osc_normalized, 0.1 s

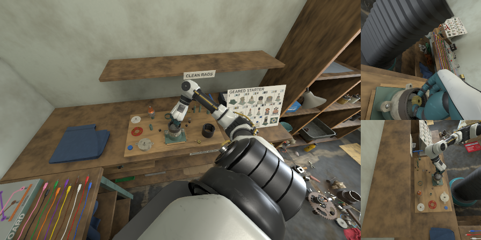R 391 -367 165, 24 9 -97, -39 92 -1, 9, tips 15 29 124, 15 61 125, 6 44 64, -10 42 58, -22 41 52. Base. Head -44 49. Camera 49 -60 724, 47 -46 -75, -69 -72 0

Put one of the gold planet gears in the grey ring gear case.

[0.000, 0.000, 0.000, 0.000, 0.000, 0.000, 1.00, 0.000, 0.000, 0.000, 0.000, 0.000, 0.000, 0.000, 0.000, 0.000, 0.000, 0.000, 0.000, 0.000, 0.000, 0.000, 0.000, 0.000, 0.000, 0.000, 0.000]
